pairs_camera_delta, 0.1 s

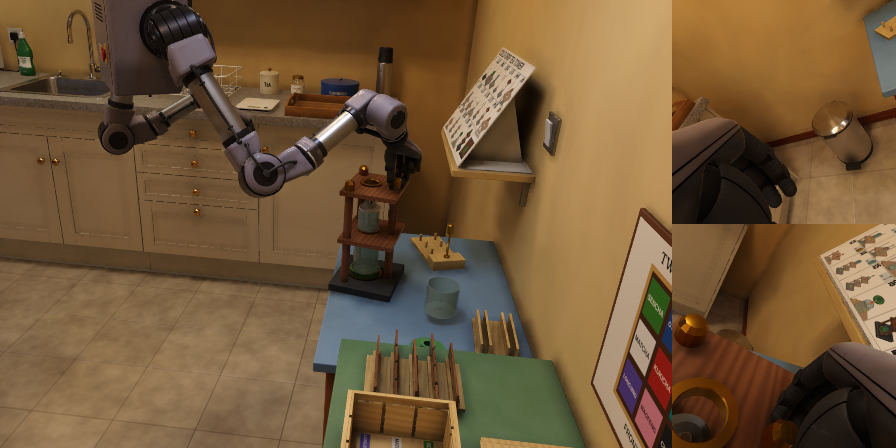R 154 -107 1476, -4 92 39, 54 -31 78, 25, tips 15 26 124, 22 67 125, 5 67 125, -11 40 65, -27 38 59. L -319 -271 1920, -5 89 45, -90 16 -42, 31, tips 15 -24 125, 23 -70 125, 5 -69 125, -11 -40 66, -27 -37 59. Base. Camera 792, 5 -91 -40

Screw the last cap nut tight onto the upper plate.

R: position x=+0 y=-1 z=+0 rotation rx=+1.6 ry=-23.5 rz=-9.7 grip=+1 thumb thumb_x=+0 thumb_y=+0 thumb_z=+0 index index_x=+0 index_y=-1 index_z=+0 middle middle_x=+0 middle_y=-1 middle_z=+0 ring ring_x=+0 ring_y=+0 ring_z=+0 little little_x=+0 little_y=+0 little_z=+1 | L: position x=+0 y=+0 z=+0 rotation rx=+0.1 ry=+0.0 rz=+0.1 grip=+1 thumb thumb_x=+0 thumb_y=+0 thumb_z=+0 index index_x=+0 index_y=+1 index_z=+0 ring ring_x=+0 ring_y=-1 ring_z=+0 little little_x=+0 little_y=+0 little_z=-1 | base forward=+0 left=+0 turn_left=+0.0
